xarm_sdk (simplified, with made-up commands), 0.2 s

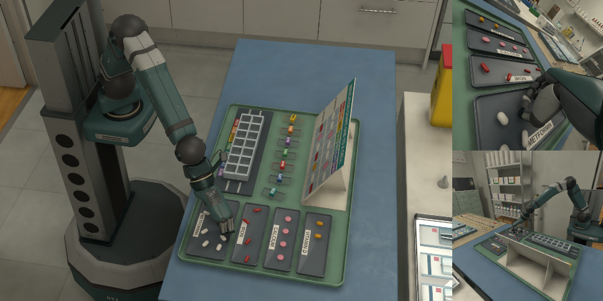R 503 -422 3, 5 2 -100, 65 -76 1, 2, tips 18 33 106, 19 56 107, 6 43 73. Base. Camera 780 -1377 1275, -19 69 -70, 97 23 -3
arm.set_servo_cartesian([503.2, -421.8, 3.2, 179.2, -3.2, 40.6])
arm.set_gripper_position(13)
arm.move_thumb(17.7, 33.1, 105.9)
arm.move_index(19.1, 55.8, 106.9)
arm.move_middle(6.3, 43.4, 72.9)
base.move(0.0, 0.0, 0.0)

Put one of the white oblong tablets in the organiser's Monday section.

arm.set_servo_cartesian([503.2, -421.9, 8.1, 179.1, -3.3, 40.7])
arm.set_gripper_position(0)
arm.move_thumb(18.2, 35.6, 105.2)
arm.move_index(19.1, 52.8, 105.9)
arm.move_middle(6.3, 43.4, 69.9)
base.move(0.1, 0.0, 0.0)
